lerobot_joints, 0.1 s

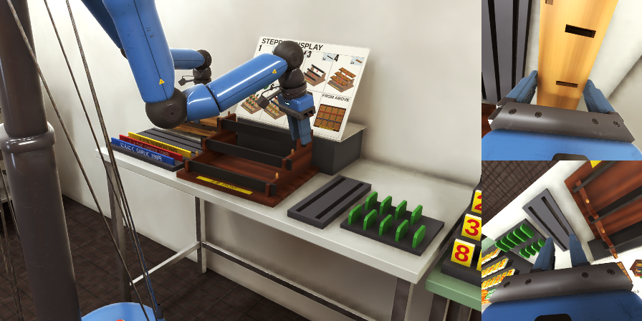R joints 10 7 107 2 -100 -8, 515 -282 212, 24 -1 -97, 2 100 0, 30. L joints 19 29 52 0 -80 -83, 570 389 79, 1 0 -100, 89 45 1, 87. Torso joints 845. Base. Camera -240 -1192 636, 49 78 -39, 85 -53 0
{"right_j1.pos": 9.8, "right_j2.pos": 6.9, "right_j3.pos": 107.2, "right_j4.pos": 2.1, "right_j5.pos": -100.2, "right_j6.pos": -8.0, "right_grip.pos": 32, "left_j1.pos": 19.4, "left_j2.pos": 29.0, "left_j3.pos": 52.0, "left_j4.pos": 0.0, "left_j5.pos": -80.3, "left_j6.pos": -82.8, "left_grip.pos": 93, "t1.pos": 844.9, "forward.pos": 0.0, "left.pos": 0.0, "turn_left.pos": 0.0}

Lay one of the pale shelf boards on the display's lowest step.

{"right_j1.pos": 9.8, "right_j2.pos": 6.9, "right_j3.pos": 107.2, "right_j4.pos": 2.1, "right_j5.pos": -100.2, "right_j6.pos": -8.1, "right_grip.pos": 32, "left_j1.pos": 19.2, "left_j2.pos": 18.9, "left_j3.pos": 69.3, "left_j4.pos": 0.0, "left_j5.pos": -86.9, "left_j6.pos": -83.0, "left_grip.pos": 83, "t1.pos": 845.0, "forward.pos": -0.2, "left.pos": 0.0, "turn_left.pos": 0.0}
